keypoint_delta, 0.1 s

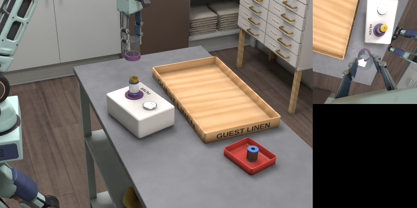R -84 746 1630, -1 100 -1, -58 -1 -81, 51. Base. Camera 974, 0 53 85, 100 0 0

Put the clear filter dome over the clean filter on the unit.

R501494470478499502523499499 B500500500
